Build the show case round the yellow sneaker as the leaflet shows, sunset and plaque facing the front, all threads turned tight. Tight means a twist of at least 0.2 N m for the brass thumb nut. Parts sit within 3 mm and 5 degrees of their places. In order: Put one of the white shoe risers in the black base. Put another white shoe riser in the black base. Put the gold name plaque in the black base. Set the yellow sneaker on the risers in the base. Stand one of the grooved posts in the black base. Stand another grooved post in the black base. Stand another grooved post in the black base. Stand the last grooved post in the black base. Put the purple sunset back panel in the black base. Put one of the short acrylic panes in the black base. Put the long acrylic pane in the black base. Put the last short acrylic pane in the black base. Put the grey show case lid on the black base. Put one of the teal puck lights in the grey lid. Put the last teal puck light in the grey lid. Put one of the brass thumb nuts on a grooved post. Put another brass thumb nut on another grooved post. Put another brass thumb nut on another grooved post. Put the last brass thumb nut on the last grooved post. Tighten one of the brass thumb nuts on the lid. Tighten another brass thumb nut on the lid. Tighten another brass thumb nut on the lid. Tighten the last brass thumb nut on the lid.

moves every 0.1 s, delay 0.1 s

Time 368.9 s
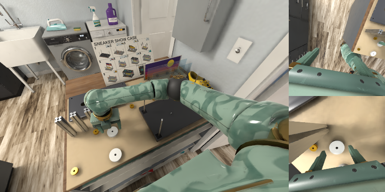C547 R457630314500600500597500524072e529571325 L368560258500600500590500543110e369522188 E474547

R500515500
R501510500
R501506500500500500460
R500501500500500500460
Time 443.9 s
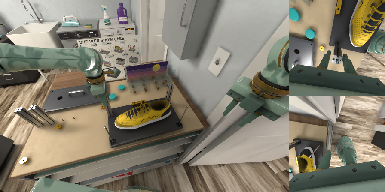C547 R567578297500600501563501423038e626531258 L451599336500600500526500403038e389527300 E509547

R467481480499483500500 L481459498
R466480479499482500500 L466470496
R465480479500483500500 L455485494
R466481480500483500500e479473518 L449495493
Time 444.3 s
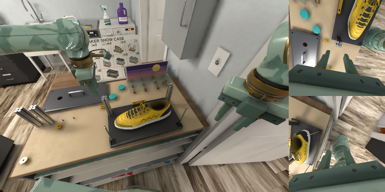C547 R554571290500600500579500439038e621525264 L444584335500600500526500403044e384523294 E509547

R470483482499484500500 L448502493
R474485484499487501500 L448505494500501501500
R479488487499489501500 L449506494
R484490490500491500500 L449506493
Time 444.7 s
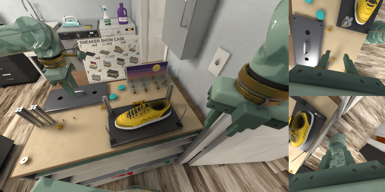C547 R541564282500600500591500459038e612515272 L422584333501600500525500403044e372529280 E509547

R489493493500494500500 L448506493
R493496496 L448506493
R497498498499499501500 L449506494
L449506494
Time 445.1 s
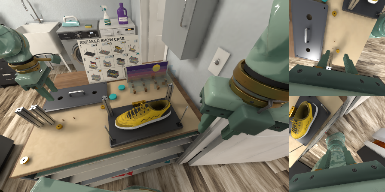C547 R535560279500600500595500468038e607511275 L397587330501600500525500403044e363537264 E509547

R501500500500500500500 L452507494
L457509495
L466512496501501501500
L477514497
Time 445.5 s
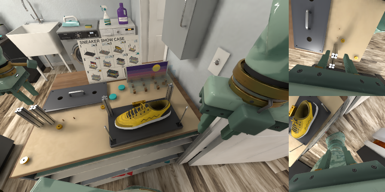C547 R535560279500600500595500468038e608511275 L379590328501600499525499403044e362540258 E509547

L487514498
L495511499
L499506500
L501502500
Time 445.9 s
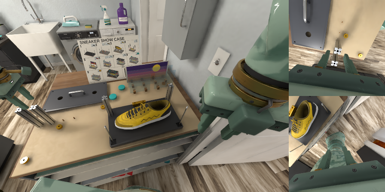C547 R535560279500600500595500468038e607511274 L372596327500600500524500403044e361541255 E509547

L501501500
hold
hold
hold
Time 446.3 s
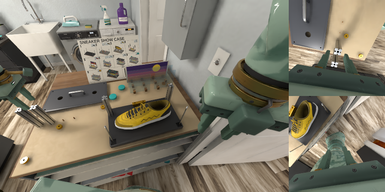C547 R535560279500600500595500468038e607511274 L372597327500600500524500403044e361541255 E509547

L501504499
L501510498
L502518498
L502525498
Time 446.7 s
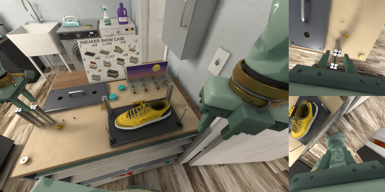C547 R535560279500600500595500468038e607511274 L372600327500600500524500403044e361542255 E509547

L501528499500501500500
L500526499
L500521500
L501517500
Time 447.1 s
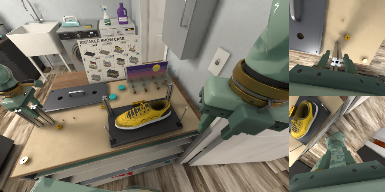C547 R535560279500600500595500468038e608511274 L373613326500600500523500403044e361542257 E509547

L501511500
L500506499500500500460
L500501499500500500460
L500498500500500500473
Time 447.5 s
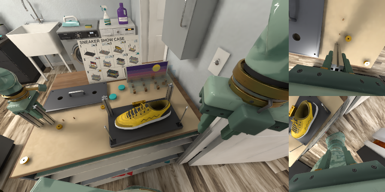C547 R535560279500600500595500468038e607511274 L373616326500600500523500403023e362542257 E509547

hold
L500498500
hold
hold
L500493500
